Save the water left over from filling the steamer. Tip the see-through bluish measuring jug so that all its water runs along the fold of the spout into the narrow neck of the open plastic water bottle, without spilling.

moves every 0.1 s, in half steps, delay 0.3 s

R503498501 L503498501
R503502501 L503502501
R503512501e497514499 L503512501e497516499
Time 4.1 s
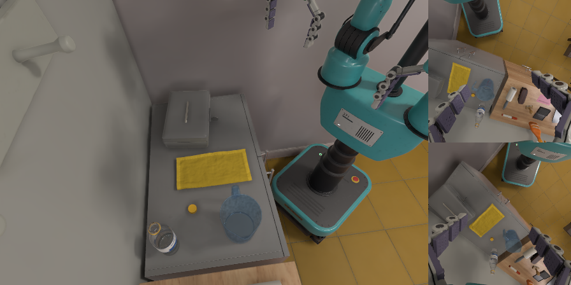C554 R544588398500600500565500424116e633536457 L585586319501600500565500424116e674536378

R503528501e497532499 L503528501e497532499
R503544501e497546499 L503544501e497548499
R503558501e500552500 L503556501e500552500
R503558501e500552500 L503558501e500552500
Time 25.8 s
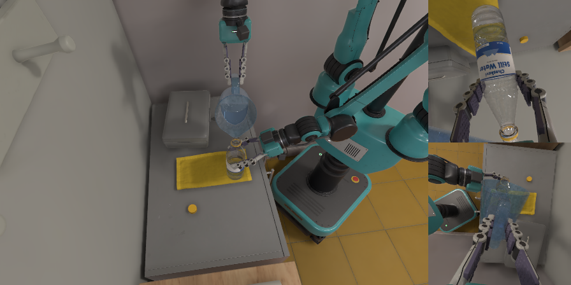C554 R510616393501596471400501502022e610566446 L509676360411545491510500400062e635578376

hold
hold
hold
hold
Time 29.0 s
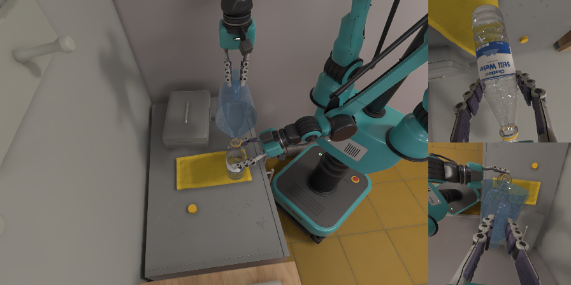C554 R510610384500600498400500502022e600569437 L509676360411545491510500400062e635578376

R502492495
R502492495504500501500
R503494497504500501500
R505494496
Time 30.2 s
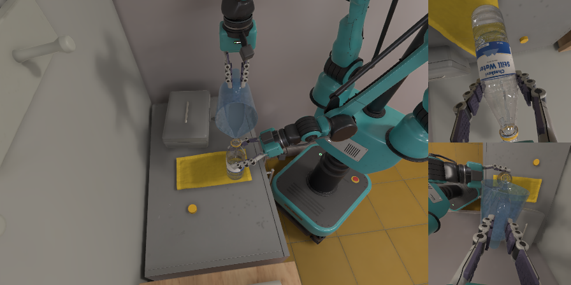C554 R510609381500600504400500502022e597571434 L509676360411545491510500400062e635578376

R504494494504500501500
R502494493504500501500
R504492492504500501500
R504492492504500501500
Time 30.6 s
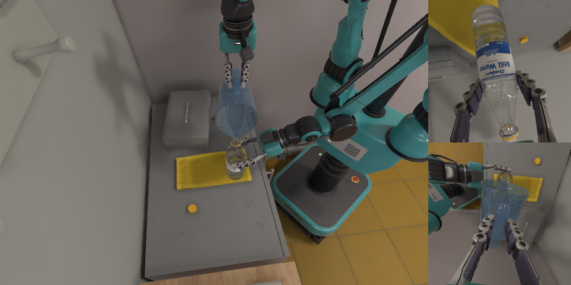C554 R510608380501600506400501502022e596571432 L509676360411545491510500400062e635578376

R504494494504500501500
R504494494504500501500
R504494494506500500500
R504492492
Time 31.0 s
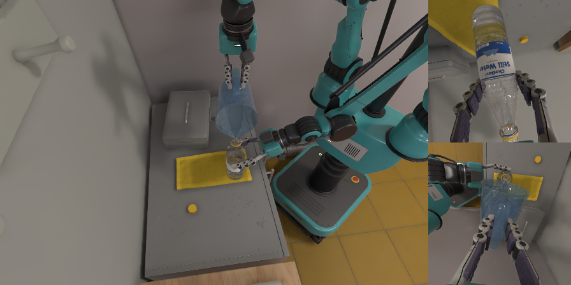C554 R510608379501600509400500502022e594572431 L509676360411545491510500400062e635578376

R504492492506500500500
R503494490506500500500
R503494490506500500500
R502492489508500499500
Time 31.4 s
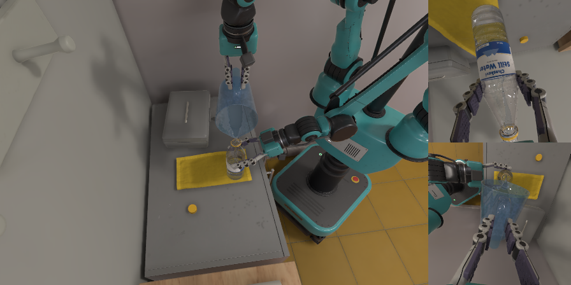C554 R510607378501599512400501502022e593573429 L509676360411545491510500400062e635578376

R503490484511500500500
R503490478513500500500
R503490471517500500500
R503488471519500500500
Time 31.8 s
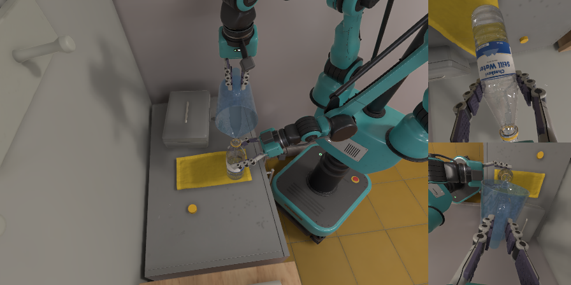C554 R510606376501599517400501502021e590575426 L509676360411545491510500400062e635578376

R503490473517500500500
R504492482513500500500
hold
hold
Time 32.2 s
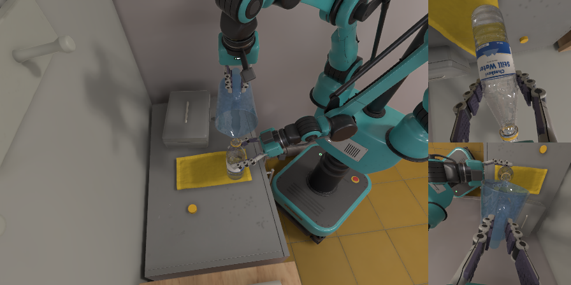C554 R510605371501596527400501502021e584581417 L509676360411545491510500400062e635578376

hold
hold
hold
hold
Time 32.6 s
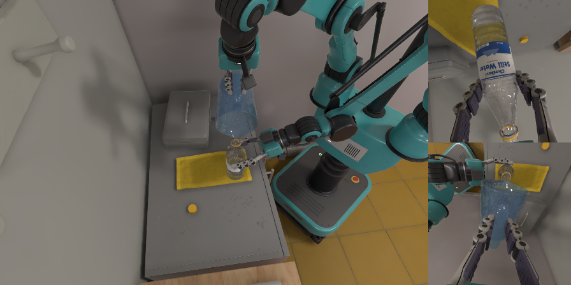C554 R510605370501595530400501502021e582583415 L509676360411545491510500400062e635578376

hold
hold
hold
hold
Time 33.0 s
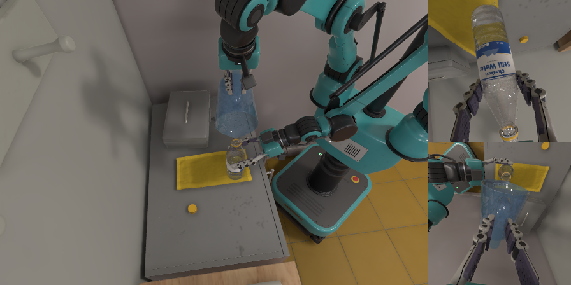C554 R510605370501595530400501502021e582583415 L509676360411545491510500400062e635578376

hold
R504490518492500501500
R505484539485500501500
R505486562473500501500
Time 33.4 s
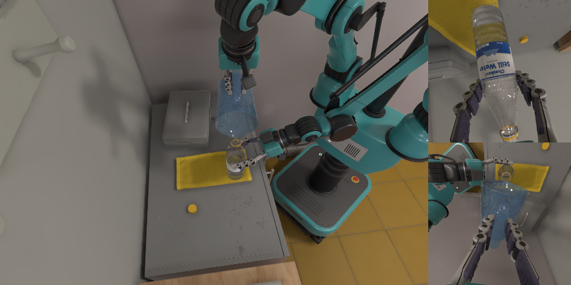C554 R510605370501595530400501502021e582583415 L509676360411545491510500400062e635578376

R507496576465500502500 L503494501
R507510580458500502500 L496494495
R507520580456500502500 L489494487
R505530576456498502500 L477494472
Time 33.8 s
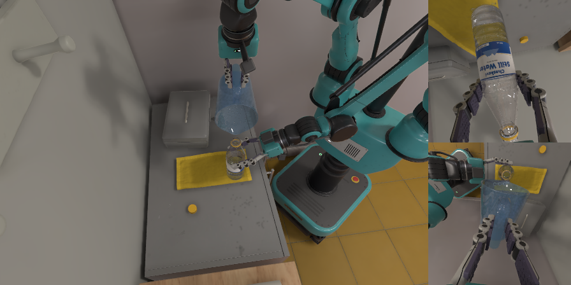C554 R510604379501599517400501502021e590575427 L509676360411545491510500400062e635578376

R505540570456498501500 L466490457
R505550562456498501500 L449486439
R503558552456498501500 L438484426
R501564540456498501500 L429482419
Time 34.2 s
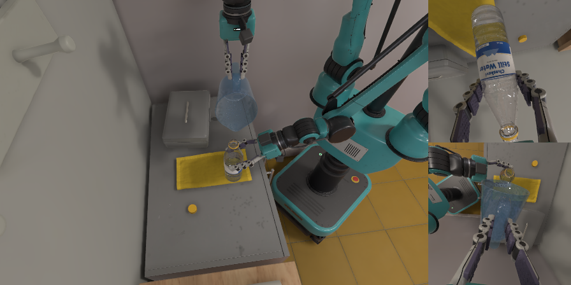C554 R510611394501599486400501501021e605568442 L504675355411545491510500400062e633579374

R502570529458498500500 L425480414
R501578516458498500500 L423476413
R501584504456496501500 L425476412
R500588489456496501500 L425476414
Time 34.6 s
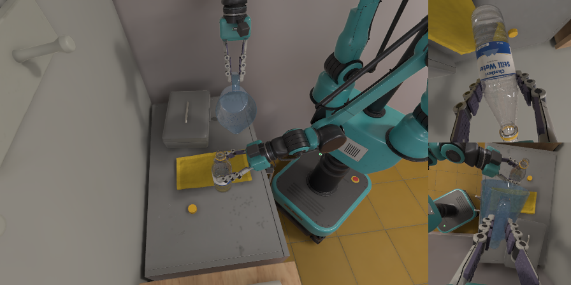C554 R510621400501593462400501500021e614566448 L493673343411546492509500400062e628584368

R498590477455496499500 L428478415
R500590464455496499500 L429480419
R500592451455496499500 L432482420
R502594438455496499500 L436482425
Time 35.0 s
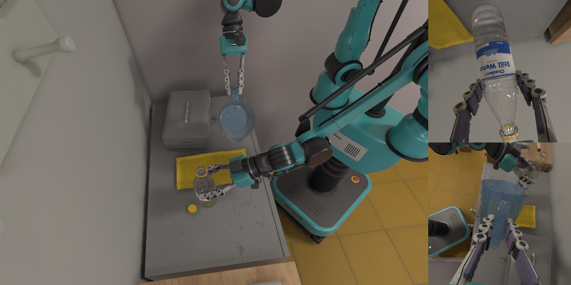C554 R509637399502579438400500498021e613566449 L479670328411546492509500400062e622591362

R502594427457496498500 L441484429
R503592416457496498500 L446488436
R502590408457496498500 L451490443
R502586402459496497500 L456494447
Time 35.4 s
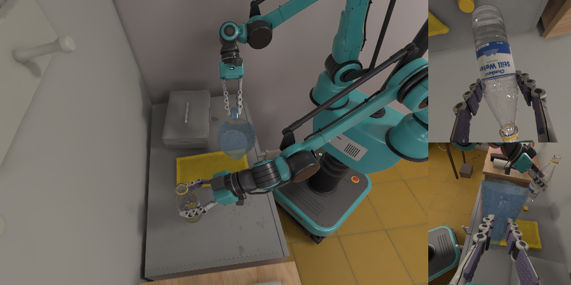C554 R509654389504558419400500495021e598569448 L467668314411546492509500400062e615600356

R501584400461496497500 L461496454
R501576394465496497500 L465500459
R501566387470494498500 L467504461
R501548377480494498500 L470514464
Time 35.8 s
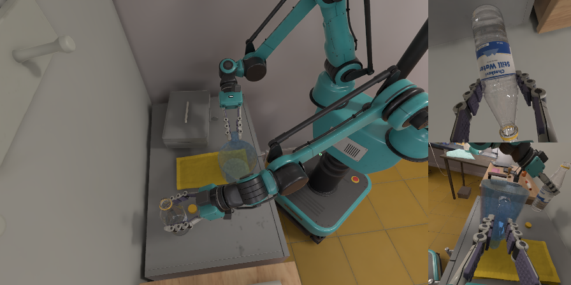C554 R509670372506535407400500493021e575579443 L458668305411546492509500400062e609611351

R500534373491494499500 L473524465
R500526379 L480536473
R500522396500496500500 L487546481
R500520422 L495550491
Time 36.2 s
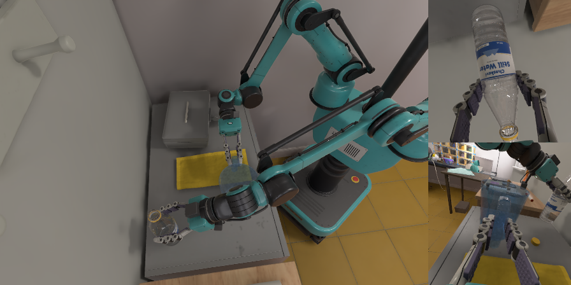C554 R508681349510521403401500489021e561593432 L451671297411546492509500400062e605624347

R501520447 L499548496
R502520470 L502536499
R503518484 L504524501
R502514493 L504510501
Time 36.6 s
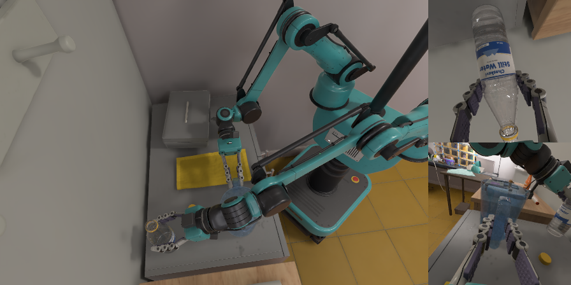C554 R508685337512521403401500488021e559598423 L449680295411545492509500400062e602633346

R501508497
hold
hold
hold
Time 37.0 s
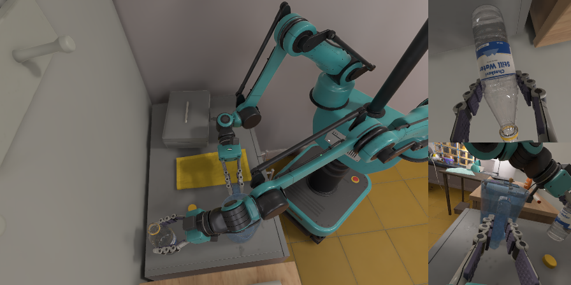C554 R508689335512521403401500488021e557601422 L449683295411545492510500400062e602635345

R504498501498500501540 L504496501500500500540
R504496501498500501540 L504496501500500500540
R503496501498500501540 L504496501500500500540
R502496499500500500540 L504496499500500500540
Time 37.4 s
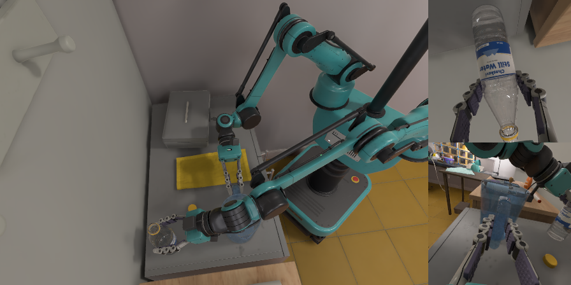C554 R508689335512521403401500488021e557601422 L449683295411545492510500400062e602636345

R502498499500500500523 L504496499500500500522
hold
R503496501 L503494501
R502494506 L503480501
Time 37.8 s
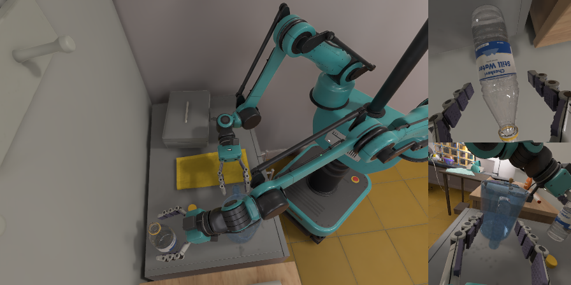C554 R508689335512521403401500488069e557601422 L449684295411545492510500400116e602636345

R501490515 L504464501
R500484530 L506438500
R497478546 L511416500
R497466558 L518404502
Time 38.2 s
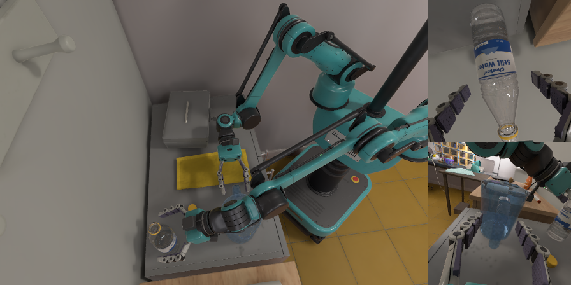C554 R508689336512521403401500488070e557601422 L449681295411545492510500400116e602635345

R495456565 L529404503
R495446565 L546414505
R495442563 L561426504
R496448550 L563444505
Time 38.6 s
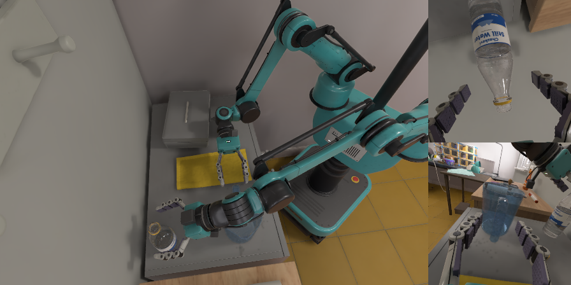C554 R507683347512521403401500488070e559597428 L452665296411546491510500400116e605625346

R498460537 L554460504
R500476519 L533478503
hold
hold
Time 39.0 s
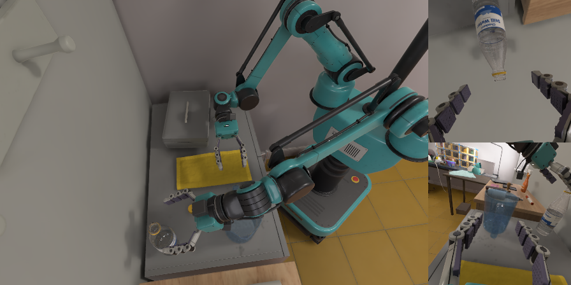C554 R506675355512521403401500488069e563591434 L461656296411545491510500400116e612608349

hold
hold
hold
hold
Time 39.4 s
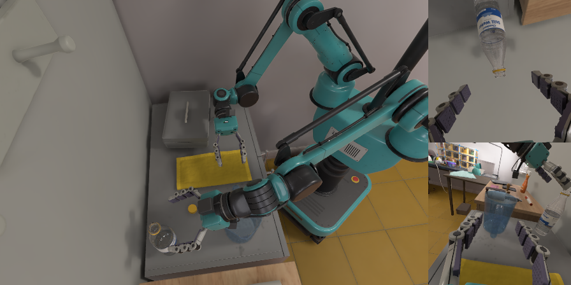C554 R506674356512521403401500488069e563590435 L463656297411545492510500400116e614606349

hold
hold
hold
hold
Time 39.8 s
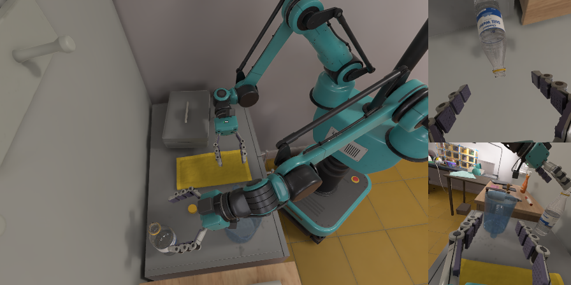C554 R506674356512521403401500488069e563590435 L463656297411545492510500400116e614606349

hold
hold
hold
hold
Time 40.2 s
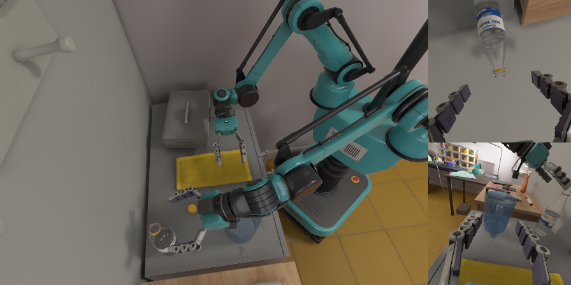C554 R506674356512521403401500488069e563590435 L463656297411545492510500400116e614606349

hold
hold
hold
hold
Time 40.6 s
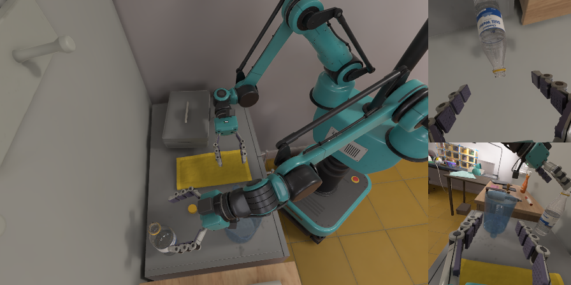C554 R506674356512521403401500488069e563590435 L463656297411545492510500400116e614606349

done
